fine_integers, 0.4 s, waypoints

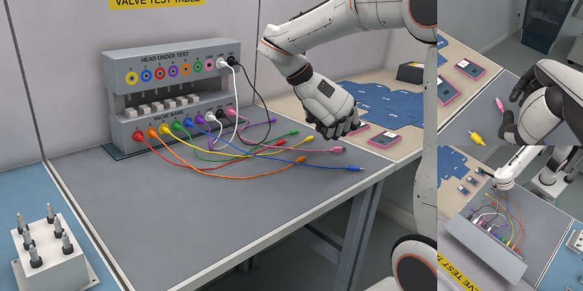R 514 -234 926, 30 -36 -88, -89 -43 -13, 9, tips 24 45 155, 25 88 157, 9 61 105, -14 57 94, -31 55 84. Base. Camera -83 460 1312, 77 -45 -45, -50 -87 1
51359,-23367,92640,24428,-15906,6907,890,2430,4467,15450,2489,8838,15673,925,6136,10495,-1396,5680,9386,-3053,5533,8448,0,0,0

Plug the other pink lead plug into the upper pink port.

51691,-22770,90457,18379,-20264,5046,938,2418,4448,15455,2462,8819,15672,921,6150,10522,-1405,5727,9350,-2975,5504,8398,14,7,5
